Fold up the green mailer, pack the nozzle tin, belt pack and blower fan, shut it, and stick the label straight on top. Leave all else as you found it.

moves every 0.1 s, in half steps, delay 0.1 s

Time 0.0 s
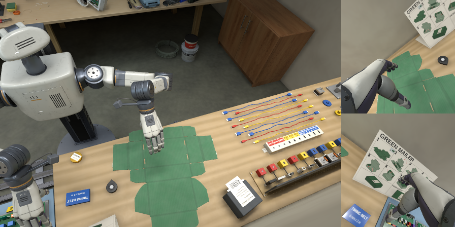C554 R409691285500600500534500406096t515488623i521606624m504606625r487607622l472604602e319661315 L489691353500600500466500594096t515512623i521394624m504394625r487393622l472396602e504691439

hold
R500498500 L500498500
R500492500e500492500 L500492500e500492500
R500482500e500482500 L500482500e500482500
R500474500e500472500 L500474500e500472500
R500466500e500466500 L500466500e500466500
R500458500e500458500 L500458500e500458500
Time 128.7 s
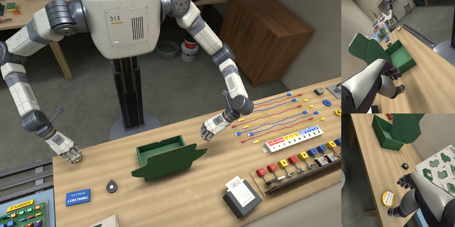C554 R399730355501600500587500450076t515501624i521592626m504592625r487593621l472594607e337653430 L559710375500600500594500534023t515472624i521435625m504434625r487434622l473431610e578663460

Re491510501 Le504518500
Re490514499 Le507520500
Re490516499 Le509524499
R500498500e488520500 Le508528497
Re488522500 Le510530496
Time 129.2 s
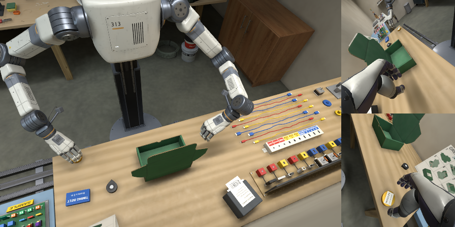C554 R398730355500600500587500450076t515501624i521592626m504592625r487593621l472594607e335655431 L559710375500600500594500534023t515472624i521435625m504434625r487434622l473431610e578667460

Re488524500 Le510532496
Re488524500 Le510532496
R500500500e491524501 Le508530495
Re493522500 Le508526495
R500502500e496520500 Le507522496
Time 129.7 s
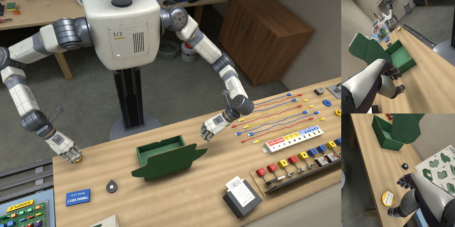C554 R398729355500600500587500450076t515501624i521592626m504592625r487593621l472594607e332662431 L559710375500600500594500534023t515472624i521435625m504434625r487434622l473431610e581676459

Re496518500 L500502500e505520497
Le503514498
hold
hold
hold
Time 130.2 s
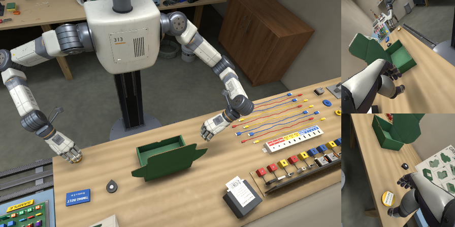C554 R398729356500600500587500450076t515501624i521592626m504592625r487593621l472594607e331665431 L559710375500600500594500534023t515472624i521435625m504434625r487434622l473431610e582679458

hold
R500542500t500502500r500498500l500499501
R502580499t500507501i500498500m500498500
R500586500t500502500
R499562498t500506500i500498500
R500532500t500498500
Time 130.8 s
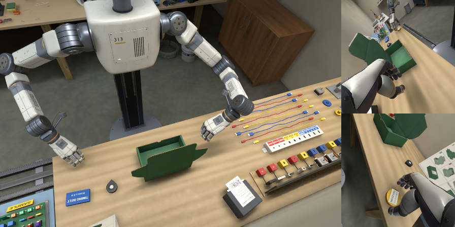C554 R399742355501600500587500450071t515505625i521590626m504591625r487591621l473591609e334670430 L559710375500600501594500534023t515472624i521435625m504434625r487434622l473431610e582679458

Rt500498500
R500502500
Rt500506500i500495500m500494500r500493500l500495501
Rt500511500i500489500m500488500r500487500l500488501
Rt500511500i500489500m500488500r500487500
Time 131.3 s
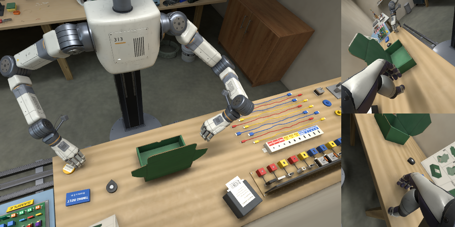C554 R399745355500600500587500450069t515505625i521589626m504589625r487589621l473590609e334671430 L559710375500600500594500534023t515472624i521435625m504434625r487434622l473431610e582679458

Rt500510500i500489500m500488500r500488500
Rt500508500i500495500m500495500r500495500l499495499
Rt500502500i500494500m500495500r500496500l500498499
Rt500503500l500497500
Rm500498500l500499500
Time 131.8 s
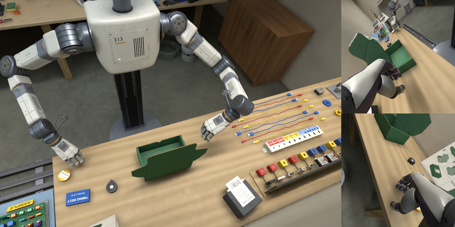C554 R399745355500600500587500450041t515519625i521575626m504575625r487574621l473576609e334671430 L559710375500600500594500534023t515472624i521435625m504434625r487434622l473431610e582679458

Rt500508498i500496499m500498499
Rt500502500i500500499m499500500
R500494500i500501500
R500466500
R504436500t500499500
